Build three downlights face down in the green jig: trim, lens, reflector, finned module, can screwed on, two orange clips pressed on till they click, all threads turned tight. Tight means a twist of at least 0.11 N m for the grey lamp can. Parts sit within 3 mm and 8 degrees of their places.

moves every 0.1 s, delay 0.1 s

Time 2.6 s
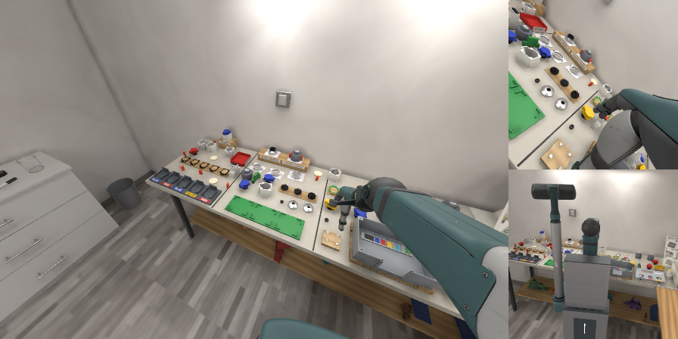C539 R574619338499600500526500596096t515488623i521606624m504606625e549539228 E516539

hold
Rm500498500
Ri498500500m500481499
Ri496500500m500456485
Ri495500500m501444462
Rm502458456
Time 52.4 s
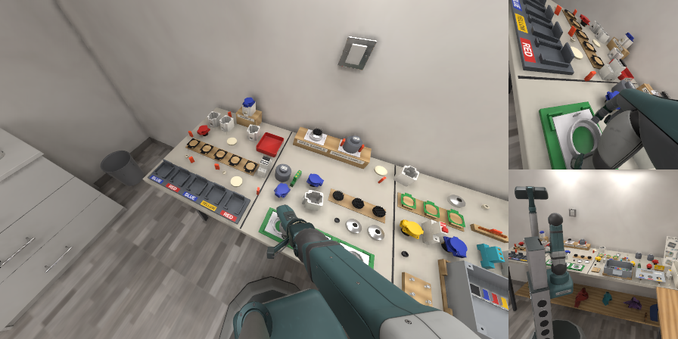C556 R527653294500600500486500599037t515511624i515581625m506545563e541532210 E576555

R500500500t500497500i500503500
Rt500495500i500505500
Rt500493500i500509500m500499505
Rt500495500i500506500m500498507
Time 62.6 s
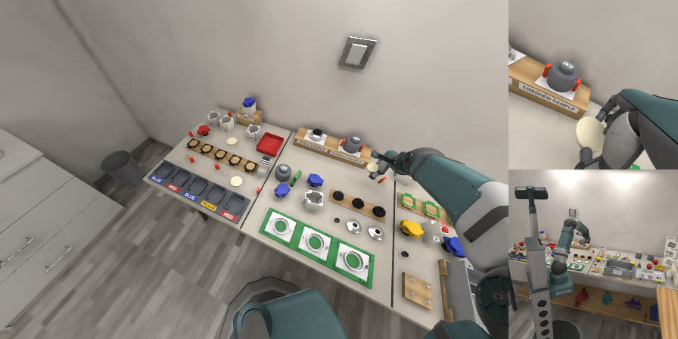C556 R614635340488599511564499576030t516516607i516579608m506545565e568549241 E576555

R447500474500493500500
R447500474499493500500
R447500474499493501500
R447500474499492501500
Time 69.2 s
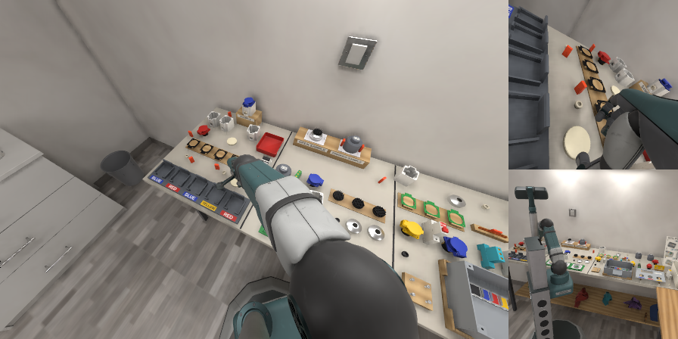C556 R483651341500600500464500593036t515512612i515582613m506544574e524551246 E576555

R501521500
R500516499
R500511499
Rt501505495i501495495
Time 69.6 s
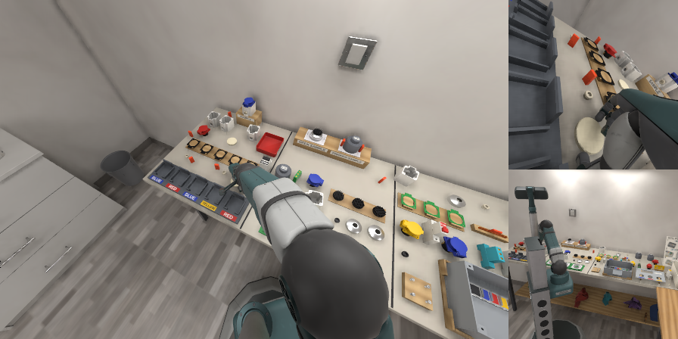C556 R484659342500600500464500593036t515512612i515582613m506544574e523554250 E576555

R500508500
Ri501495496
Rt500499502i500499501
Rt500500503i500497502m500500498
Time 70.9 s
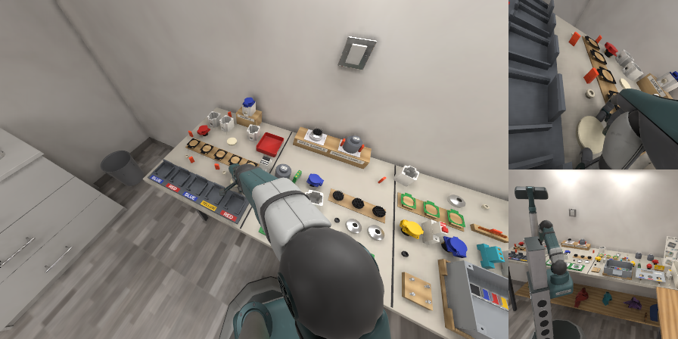C556 R484660342500600500464500593030t515516608i516578608m506544567e522555250 E576555

R501456499
R505448499500501500500
R519452497500503500500
R534463493500506500500
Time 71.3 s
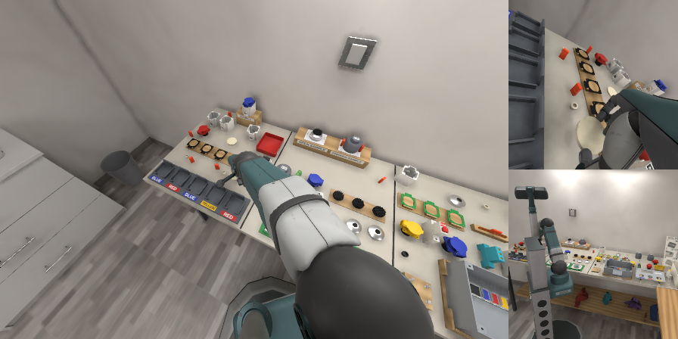C556 R485643341500600500465500594031t515515608i516578607m506544566e525549244 E576555

R547478490500508500500
R554491490500510500500
R558498490500510500500t500504499m500500499
R559499490500511500500
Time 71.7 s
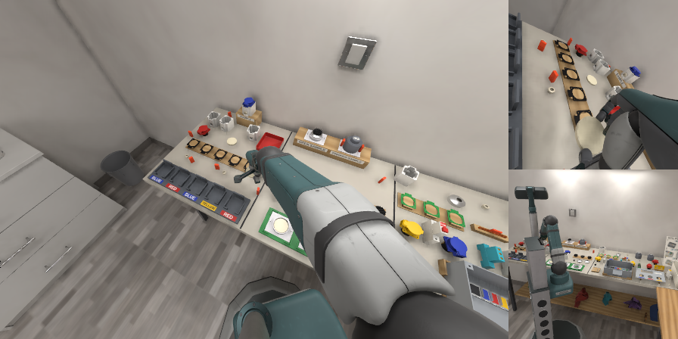C556 R504635338499600501476499597031t515515608i516578607m506544566e533542235 E576555

R559500489499511500500
R560500489499511499500
R560500489499511499500
R560500489500511499500
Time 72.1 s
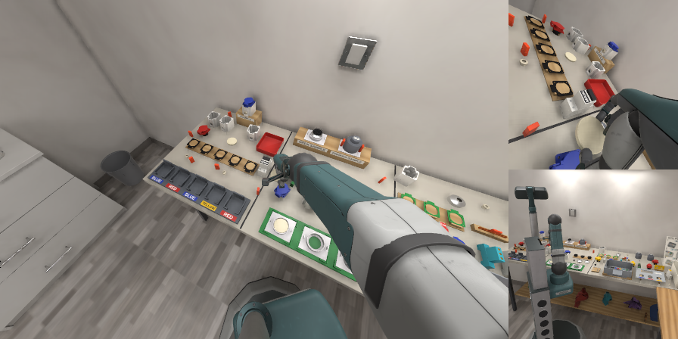C556 R527635333500600500492500600030t515515608i516578607m506544565e540538229 E576555

R560500489500512500500
R560500489500512500500
R560500489500512500500
R561500489500512499500
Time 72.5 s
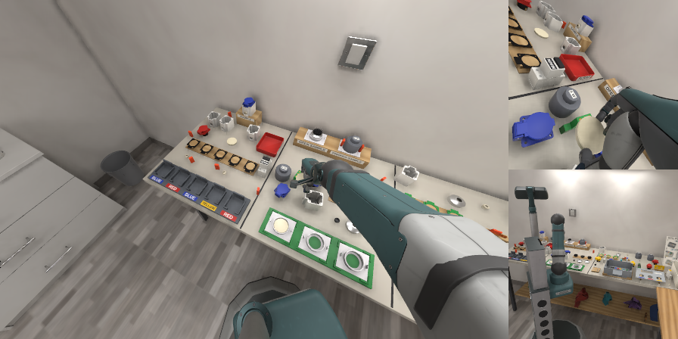C556 R553635329500600500511500599030t515515608i516578607m506544565e546536225 E576555

R561500489500513500500
R561500489500513500500
R560500489500512499500
R560500488500512499500
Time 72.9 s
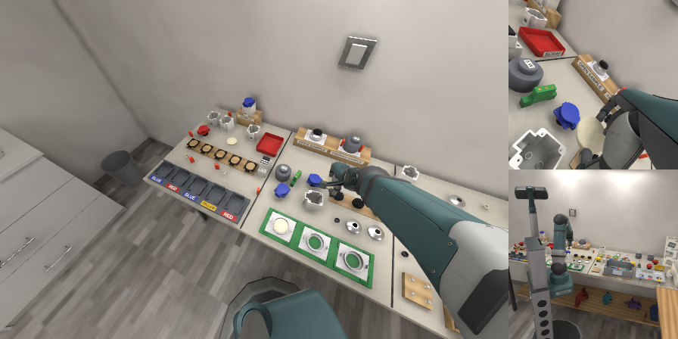C556 R577635325500600500529500596030t515515608i516578607m506544565e552536224 E576555

R561500488500512500500
R560500488500512500500
R560500488500511499500
R557500488500511499500
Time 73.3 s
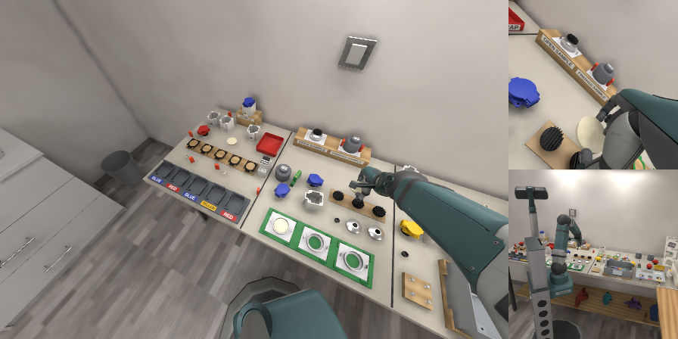C556 R597635321500600500543500590030t515515608i516578607m506544565e556537224 E576555

R548499490500509500500
R536500492500507500500
R520500495
R508500498
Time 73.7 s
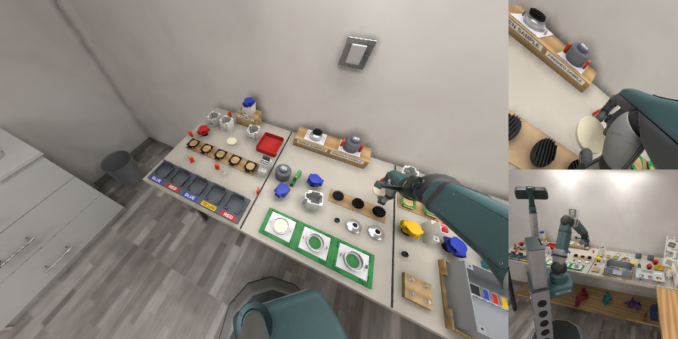C556 R614635318500600500553500585030t515515608i516578607m506544565e562539226 E576555

hold
hold
R501500499 B500500499
B500500493
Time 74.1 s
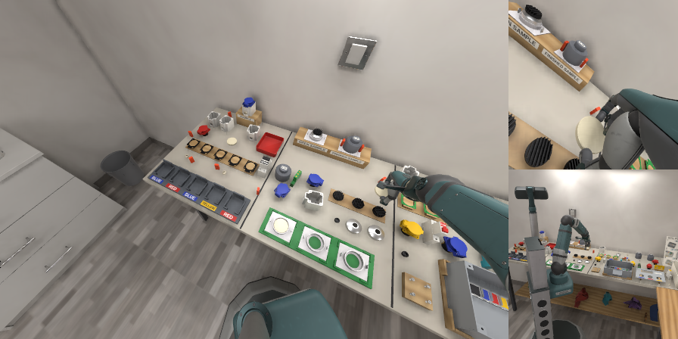C556 R615635318500600500553500585030t515515608i516578607m506544565e563539226 E576555

B500500480
R501499499500500500500 B500500465
B500500451
B500500439
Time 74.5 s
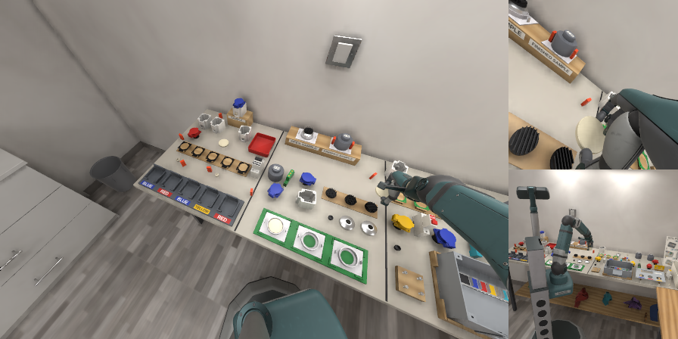C556 R616635317500600500553500585030t515515608i516578607m506544565e562539226 E576555

R500500500 B500500430
B500500425
R501500499 B500500422
B500500422
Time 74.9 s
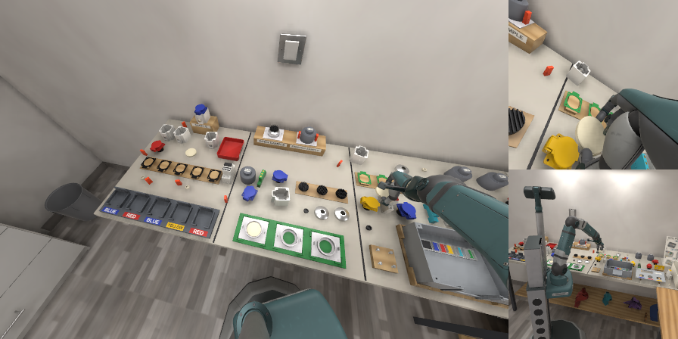C556 R616635317500600500553500585030t515515608i516578607m506544565e562539227 E576555

B500500424
R500500500 B499500431
B499500440
B500500451
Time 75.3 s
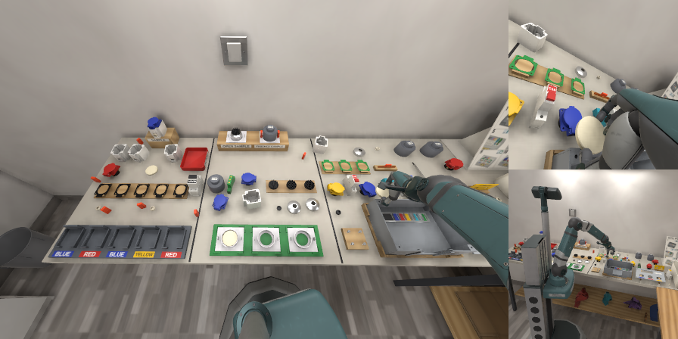C556 R616635317500600500553500585030t515515608i516578607m506544565e562539226 E576555

R499500500 B500500464
B500500478
R499499500 B499500492
R499499501 B494500499
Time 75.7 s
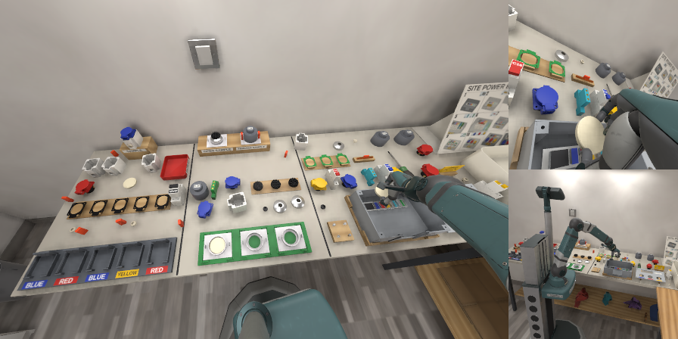C556 R616635317500600500553500585030t515515608i516578607m506544565e563539226 E576555

B486500499
B477500497
B468500494
B460500492
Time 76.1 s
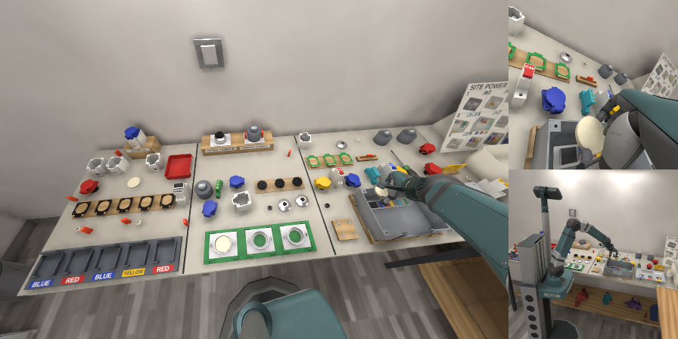C556 R615635318500600500553500585030t515515608i516578607m506544565e564539226 E576555

B453500491
B446500490
B440501490
B435501489
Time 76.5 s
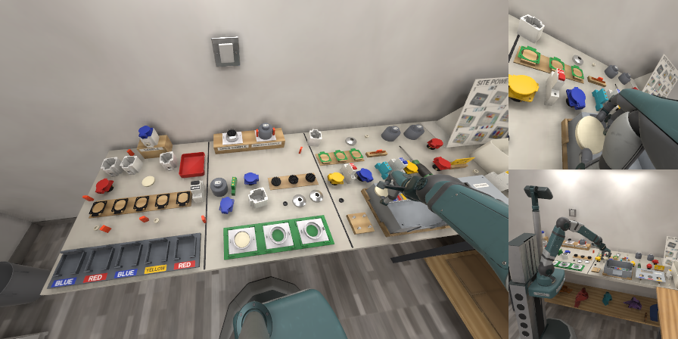C556 R615635318500600500553500585030t515515608i516578607m506544565e565539227 E576555

B431501490
B429501490
B426501489
B425501489
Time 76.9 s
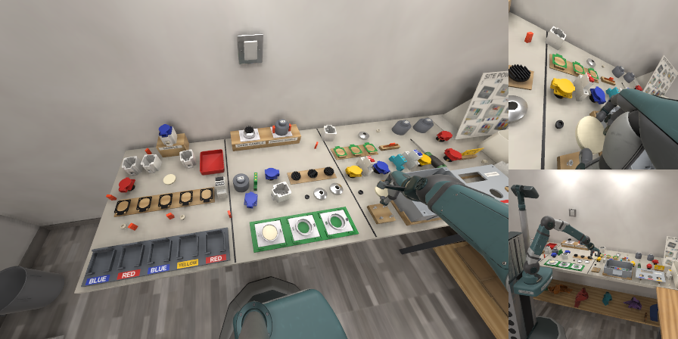C556 R615635318500600500553500585030t515515608i516578607m506544565e566539227 E576555

B424501489
B426501489
B428501489
B432501490
